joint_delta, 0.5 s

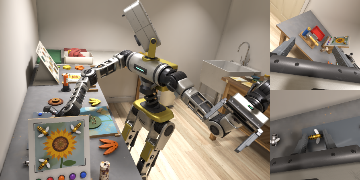R joints 73 -2 -95 48 27 -65 -91, 670 -30 25, 73 -22 -64, -30 -95 -1, 44. L joints -8 65 80 90 -94 103 1, 300 618 351, 85 -10 -51, 14 -90 41, 110. Torso joints 433. Base. Camera 826 822 660, -59 -70 -39, -79 60 12

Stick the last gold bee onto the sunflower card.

R565590510656545410501490 L500501500500500500501500 B500500500
